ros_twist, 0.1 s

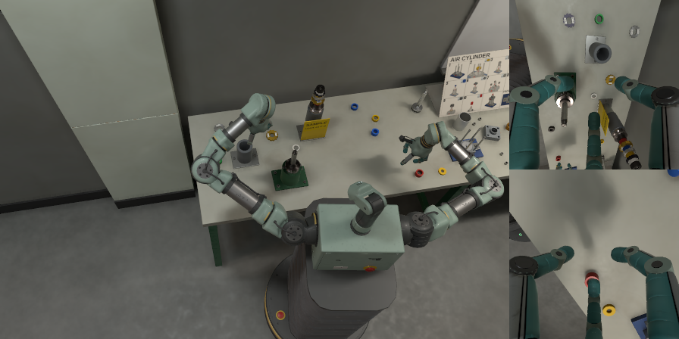R 463 -322 924, 7 17 -98, 68 -73 -8, 53, tips 0 -37 147, 29 17 147, -29 17 147. L 422 357 1185, 21 10 -97, 68 70 22, 60, tips 0 38 147, 33 -19 146, -33 -19 146. Base. Camera -536 380 2692, 47 -2 -88, 0 -100 2

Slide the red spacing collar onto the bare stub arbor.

right_twist: {linear: {x: -0.067, y: -0.182, z: -0.078}, angular: {x: -0.39, y: 0.13, z: -0.44}}
right_gripper: {position: 0.045}
right_thumb: {thumb_x: 0.000, thumb_y: -0.012, thumb_z: 0.020}
right_index: {index_x: 0.101, index_y: 0.066, index_z: 0.040}
right_middle: {middle_x: -0.102, middle_y: 0.066, middle_z: 0.040}
left_twist: {linear: {x: 0.014, y: 0.176, z: 0.052}, angular: {x: 0.15, y: -0.65, z: 0.39}}
left_gripper: {position: 0.060}
left_thumb: {thumb_x: 0.000, thumb_y: 0.000, thumb_z: 0.000}
left_index: {index_x: 0.000, index_y: 0.000, index_z: 0.000}
left_middle: {middle_x: 0.000, middle_y: 0.000, middle_z: 0.000}
cmd_vel: {linear: {x: 0.000, y: 0.000}, angular: {z: 0.00}}
